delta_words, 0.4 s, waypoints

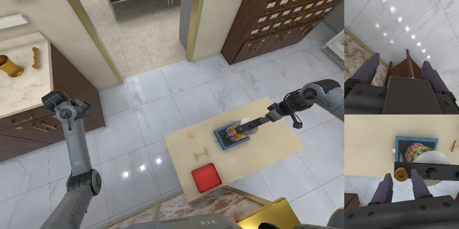R 522 687 242, 1 100 -1, -82 0 -58, 41. L -465 678 244, 0 100 0, 49 0 87, 94. Base. Camera 1009, 0 93 36, 100 0 0

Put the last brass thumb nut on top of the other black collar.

R left 53 up 11 away 14 ccw 12 open 7 L right 0 B500500500
